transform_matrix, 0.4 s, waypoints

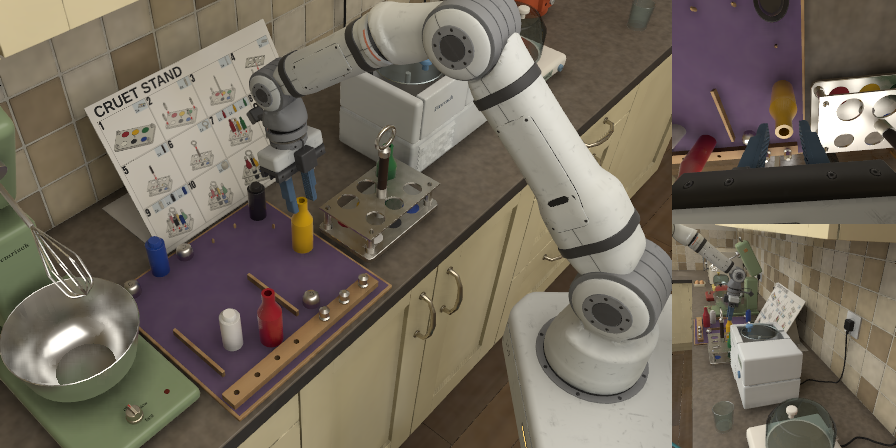R 511 -299 129, -16 14 -98, -67 -74 0, 35. Base. Camera 449 650 1011, 0 -71 -70, -100 -1 1
matrix: 0.726 -0.669 -0.160 0.511 -0.654 -0.743 0.138 -0.299 -0.211 0.004 -0.978 0.129; gripper: 0.035
base: 0.000 0.000 0.000

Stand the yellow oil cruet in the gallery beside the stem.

matrix: 0.727 -0.669 -0.158 0.511 -0.654 -0.744 0.137 -0.299 -0.209 0.004 -0.978 0.118
